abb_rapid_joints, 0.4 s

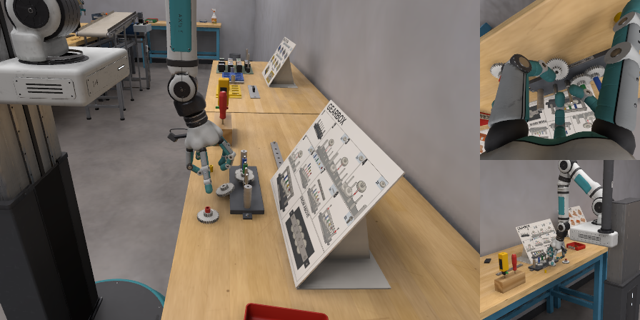R joints -4 41 140 0 -20 -10, 435 26 932, 33 2 -94, 92 24 32, 32, tips 0 -24 133, 109 -36 132, 14 19 133, -14 19 133, -113 -37 129. Torso joints 866. Base. Camera 481 -791 1372, 2 90 -44, 100 -1 3
MoveAbsJ [-3.8,40.7,140.2,-0.3,-20.2,-10.0], vmax, fine, tool0;
g_MoveTo 32.1;
Set_thumb [0.0,-24.1,132.6];
Set_index [109.3,-35.7,132.4];
Set_middle [14.0,19.4,132.7];
Set_ring [-14.3,19.4,132.7];
Set_little [-113.0,-36.8,128.9];
Set_torso [865.9];
Set_base [0.0,0.0,0.0];

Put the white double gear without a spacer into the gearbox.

MoveAbsJ [-2.6,44.8,138.6,0.4,-24.6,-13.1], vmax, fine, tool0;
g_MoveTo 32.0;
Set_index [112.9,-36.7,128.7];
Set_middle [14.1,19.1,132.0];
Set_ring [-14.5,19.5,132.9];
Set_little [-112.6,-36.2,128.5];
